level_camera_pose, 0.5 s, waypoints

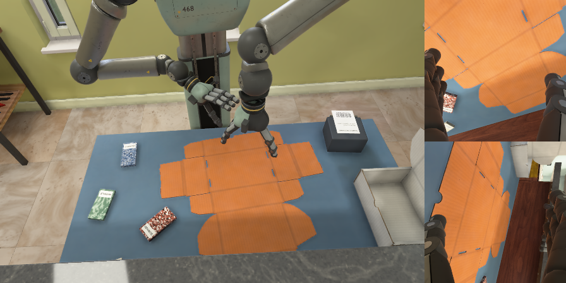R 4 736 738, 71 40 -58, 31 -92 -25, 126, tips 0 -75 145, 23 74 147, 0 74 147, -23 74 147. L 73 658 535, -1 100 0, 87 1 -49, 126, tips 0 76 145, 23 -74 147, 0 -74 147, -23 -74 147. Base. Camera 858, -4 77 64, 100 6 0
R501684435571540442531408475126t500500500i500500500m500500500r500500500 L518664384499600500587501451126t500500500i500500500m500500500r500500500 B500500500

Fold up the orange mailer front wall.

L522679389499600500599501510126
